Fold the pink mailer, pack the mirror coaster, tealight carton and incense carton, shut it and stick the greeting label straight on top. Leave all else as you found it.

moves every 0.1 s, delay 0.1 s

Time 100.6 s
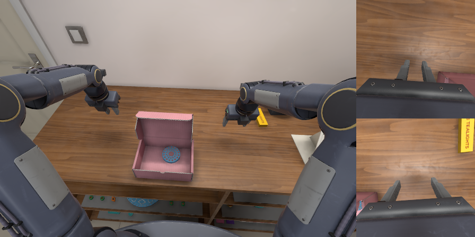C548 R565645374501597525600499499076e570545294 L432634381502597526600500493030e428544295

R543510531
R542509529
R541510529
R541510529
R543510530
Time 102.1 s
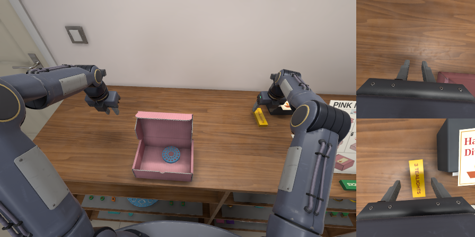C548 R608656406500597524600500499076e586579319 L432634380502597526600500493030e428544294

R504525497
R502524498
R500517499501500500460
R500511498501500500460
R500506498500500500460
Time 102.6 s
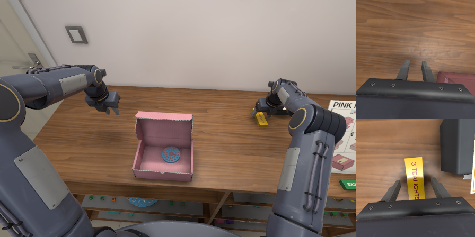C548 R610667405500597524600500500076e588584320 L432634380502597526600500493030e428544294

R500502499
R500500499500500500460
R500499499500500500460
R500499499500500500460
R500499499500500500490
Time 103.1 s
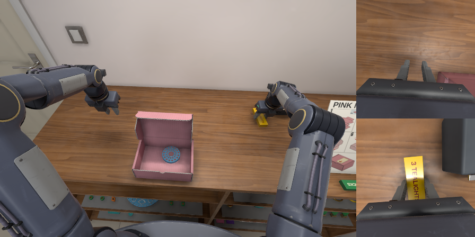C548 R610669405500597524600500500041e588585320 L432634380502597526600500493030e428544294

R500499499500500500490
R500499499500500500490
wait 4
R496474495500499500500
R491453489500497500500
R480456475500492500500
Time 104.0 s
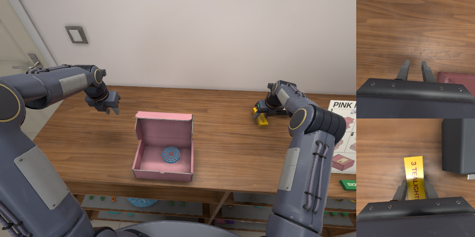C548 R609665404500597524600500501040e588582319 L432634380502597526600500493030e428544294

R469474462500488500500
R464484456500486500500
R462489454500485500500
R461492453500484500500
R461492454500484500500
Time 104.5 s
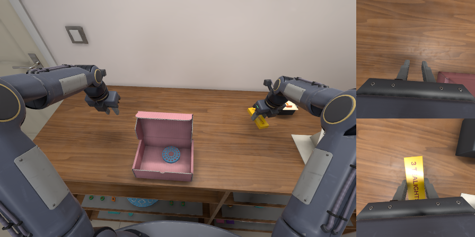C548 R593651385495597525597499523040e586557302 L432634381502597526600500493030e428544294

R462492454499485500500
R461492453499485500500
R461491453500484500500
R462491453500484500500
R462492453500485500500
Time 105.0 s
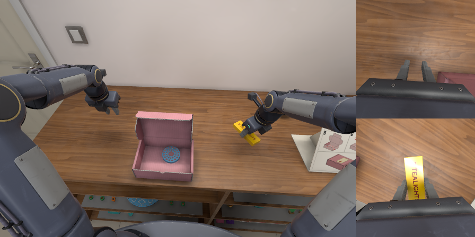C548 R572646360489597523586498551040e584544283 L432634381502597526600500493030e428544294

R461492453500485500500
R460492453499484500500
R461492455499484500500
R456493459500484500500
R452495467500484500500
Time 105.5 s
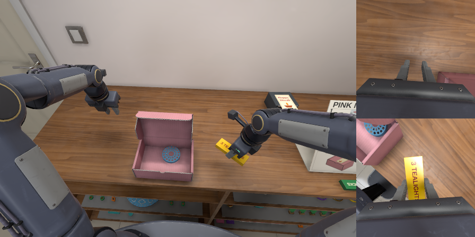C548 R550642335483597518568498574040e582537266 L432634381502597526600500493030e428544295

R445497478500483500500
R442499489500484500500
R440501496500484500500
R439501499500484500500
R440501500500485501500
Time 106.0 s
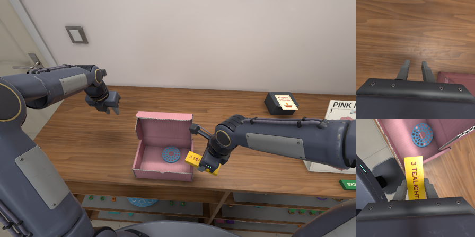C548 R520641325480597513542497591040e576537272 L432634381502597526600500493030e428544295

R439502501500485501500
R441502503501485500500
R444505506501485500500
R460515517501489501500
R478528527500494501500
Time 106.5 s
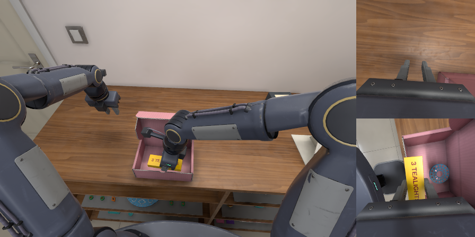C548 R488643326477597506513497599040e558542291 L432634381502597526600500493030e428544295

R492542522500498501500
R500550510
R503540502
R503525500
R502512502
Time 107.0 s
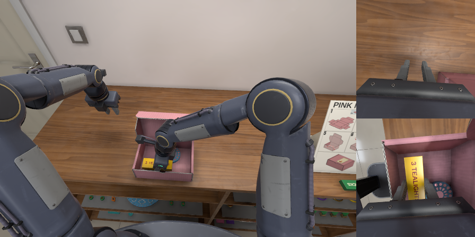C548 R481664334476597505508497600040e547553307 L432634381502597526600500493030e428544294

R502505503500500500510
R502502501500500500508
hold
R501499499
hold
